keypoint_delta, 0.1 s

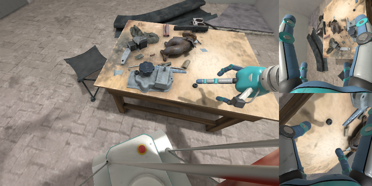R 282 313 219, -19 86 47, 11 -46 88, 71, tips 0 -44 123, 94 0 111, 0 40 123, -94 0 111. L -191 -58 207, 80 43 41, 33 26 -91, 126, tips 0 73 123, 73 0 123, 0 -73 123, -73 0 123. Camera 417, 0 86 52, 100 0 0

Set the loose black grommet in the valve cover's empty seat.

R467505492534508494512501502t500501500i503500497m500502500r497500497 L500500500
